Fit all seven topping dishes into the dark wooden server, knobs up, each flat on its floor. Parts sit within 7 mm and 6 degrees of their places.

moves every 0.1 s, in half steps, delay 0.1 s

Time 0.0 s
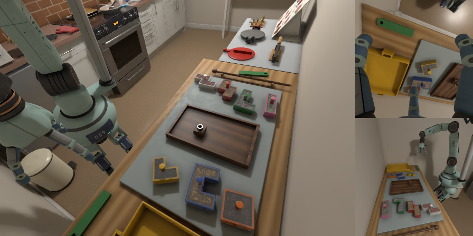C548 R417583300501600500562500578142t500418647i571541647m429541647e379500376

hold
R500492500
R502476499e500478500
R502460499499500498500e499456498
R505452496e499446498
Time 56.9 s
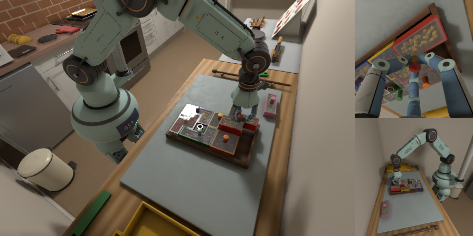C548 R548625359501600500498500400011t500489646i512507647m488507646e473521376

R500508500
R500508500
R499508498
R499510498
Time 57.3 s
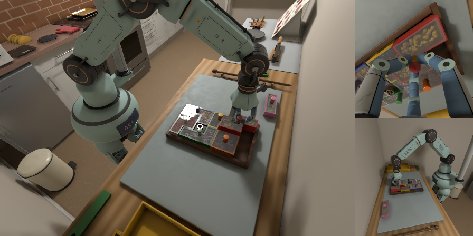C548 R548628359501600500498500400011t500489646i512507647m488507646e473522376

R500510500
R500510500t501518490i475486482m523488484
R500508500
R498508501
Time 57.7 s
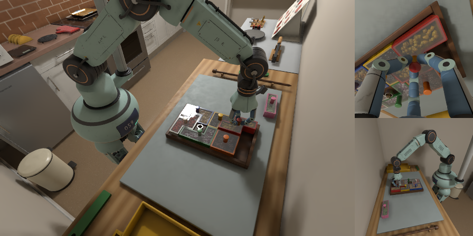C548 R548630359501600500498500400011t500489646i512507647m488507646e474523375

R498510501
R500510500
R500508500
R500504500
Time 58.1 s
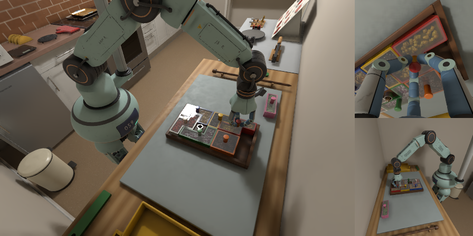C548 R547633359501600500498500400011t500489646i512508647m488507646e475524375

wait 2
R500502500t500509495i486492492m513494493
R500504500t500499500i499500500m501500500
Rt500498500i502501500m498501500
Rt500496500i503502500m497502500
Rt500489500i508505500m491505500
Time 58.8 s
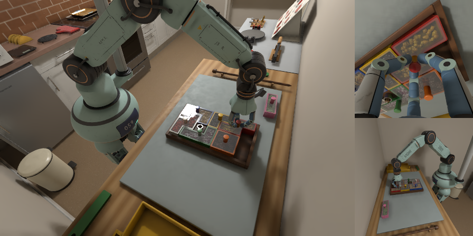C548 R547633359502600500498500400014t500487647i514508647m486508646e475524375

R500500500t500487500i511506499m489507500
R500486500t500491500i507504499m493504500
R500468500i503501500m498501500
R500446500500500503500
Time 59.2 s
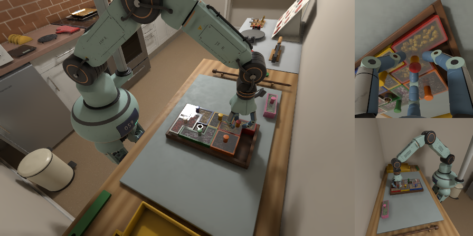C548 R547633359501600500498500400036t500475647i523513646m477514646e475524375

R500434500
R502448499
R502472499
R500490500
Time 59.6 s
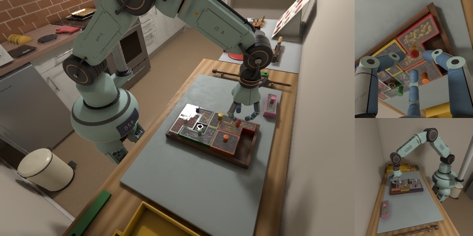C548 R547621359500600500498500400036t500474647i523513647m478513646e472519376

hold
hold
hold
B500502500
B500505500
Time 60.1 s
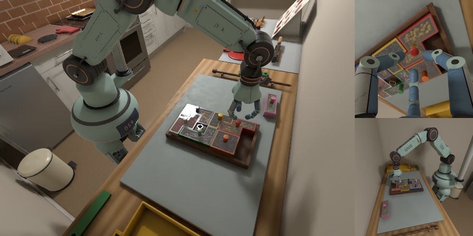C548 R547620359500600500498500400036t500474647i523513647m478513646e471519376

B500509500
B500513500
B500517500
R501500502 B500520500
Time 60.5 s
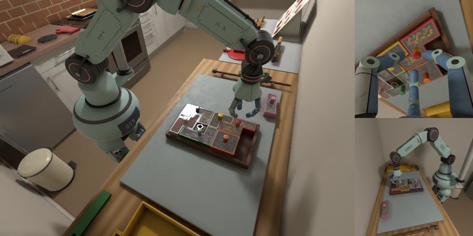C548 R549620362500600500498500400036t500474647i523513647m478513646e473519379

B500522500
B500526500
B500529500
B500531500
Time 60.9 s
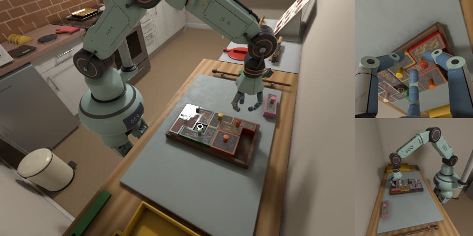C548 R553620371500600500498500400036t500474647i523513647m478513646e477519388

B499533500
B499534500
B500536500
B500537500
